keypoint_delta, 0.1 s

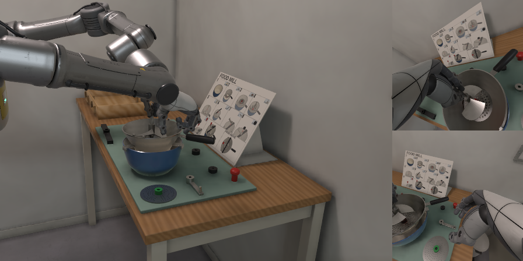R -46 322 911, -17 90 39, 92 0 40, 45, tips 14 20 134, 26 81 135, 7 81 136, -11 43 71. L -133 346 1126, 0 100 1, -54 1 -84, 1, tips 17 -41 134, 26 -58 135, 6 -59 135, -11 -46 60. Base. Camera 560, 1 34 94, 100 -4 0

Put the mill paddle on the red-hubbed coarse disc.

R500500501495499498503499501t500500500r500500500 L500515501502500503497500495t500486495i498509497m500508496r500501501 B500500500
